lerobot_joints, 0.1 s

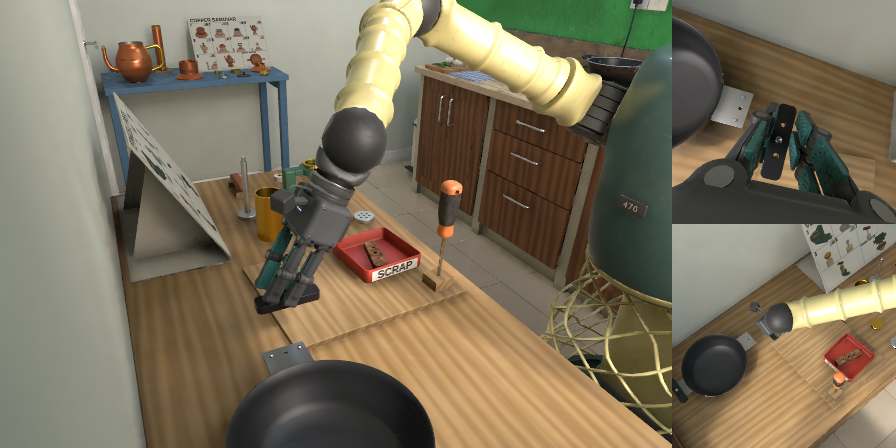R joints 119 18 57 86 92 57 66, 925 6 124, 50 0 -87, 3 -100 1, 25. Torso joints 479. Base. Camera 1088 576 531, -36 -81 -46, -92 40 0
{"j1.pos": 119.3, "j2.pos": 18.1, "j3.pos": 57.3, "j4.pos": 86.1, "j5.pos": 92.2, "j6.pos": 57.0, "j7.pos": 65.5, "grip.pos": 22, "t1.pos": 479.1, "forward.pos": 0.0, "left.pos": 0.0, "turn_left.pos": 0.0}

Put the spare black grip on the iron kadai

{"j1.pos": 119.1, "j2.pos": 17.4, "j3.pos": 57.4, "j4.pos": 85.4, "j5.pos": 92.4, "j6.pos": 57.2, "j7.pos": 65.5, "grip.pos": 0, "t1.pos": 479.1, "forward.pos": -0.2, "left.pos": 0.0, "turn_left.pos": 0.0}
